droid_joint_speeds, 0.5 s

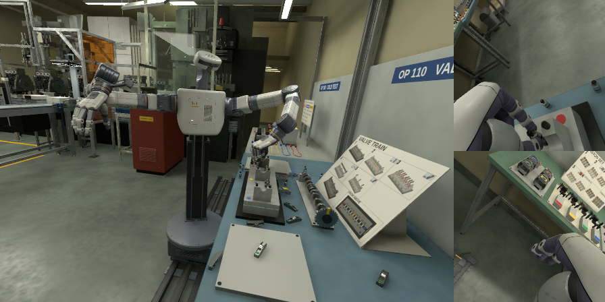R joints 95 75 -74 106 -110 84 -133, 545 -420 1103, 0 0 -100, 95 -30 0, 96, tips 15 -12 123, 21 106 124, 4 106 125, -13 107 122, -28 104 102. L joints -60 126 43 97 147 -56 -85, 494 243 955, 0 -1 -100, 11 99 -1, 0, tips 16 -36 124, 16 -58 125, 7 -45 63, -10 -43 56, -22 -41 51. Torso joints 678. Base. Camera 1374 -114 1270, -94 21 -28, 20 98 7

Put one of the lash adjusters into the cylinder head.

[0.00, 0.00, 0.00, 0.00, 0.00, 0.00, 0.00, 0.00, 0.000, 0.000, 0.000, 0.000, 0.000, 0.000, 0.000, 0.000, 0.000, 0.000, 0.000, 0.000, 0.000, 0.000, 0.000, -0.06, 0.00, 0.01, -0.03, 0.02, 0.01, -0.04, 1.00, 0.000, 0.000, 0.000, 0.000, 0.000, 0.000, 0.000, 0.000, 0.000, 0.000, 0.000, 0.000, 0.000, 0.000, 0.000, 0.000, 0.000, 0.000, 0.000]
